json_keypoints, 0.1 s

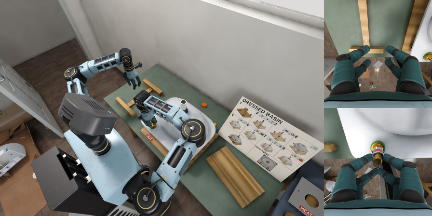R 322 113 188, 0 -1 -100, -3 -100 1, 18, tips 19 -17 130, 19 17 130, -19 4 127, -19 -5 128. L 420 369 252, 0 0 -100, 0 -100 0, 34, tips 18 25 131, 19 -25 131, -19 -25 131, -19 24 131. Base. Camera 86 -344 1013, 35 47 -81, 73 -68 -7
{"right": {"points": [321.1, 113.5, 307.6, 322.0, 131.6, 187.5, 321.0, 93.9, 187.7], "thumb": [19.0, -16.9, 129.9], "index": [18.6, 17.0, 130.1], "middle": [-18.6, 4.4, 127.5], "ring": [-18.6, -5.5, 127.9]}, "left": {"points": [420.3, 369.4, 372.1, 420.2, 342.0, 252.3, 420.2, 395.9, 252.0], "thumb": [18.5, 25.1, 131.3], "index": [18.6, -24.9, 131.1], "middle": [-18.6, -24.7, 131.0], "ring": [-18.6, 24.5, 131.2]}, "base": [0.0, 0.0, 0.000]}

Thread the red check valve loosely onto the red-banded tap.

{"right": {"points": [326.5, 124.4, 306.0, 333.2, 132.4, 186.0, 319.1, 114.4, 186.1], "thumb": [19.0, 2.3, 121.9], "index": [17.6, -15.8, 111.2], "middle": [-18.6, -18.6, 112.4], "ring": [-18.6, 18.5, 111.9]}, "left": {"points": [420.6, 369.0, 372.3, 420.3, 341.8, 252.4, 420.3, 395.4, 252.2], "thumb": [18.5, 25.2, 131.4], "index": [18.6, -24.7, 131.2], "middle": [-18.6, -25.0, 131.1], "ring": [-18.6, 24.8, 131.3]}, "base": [0.0, -0.1, 0.000]}
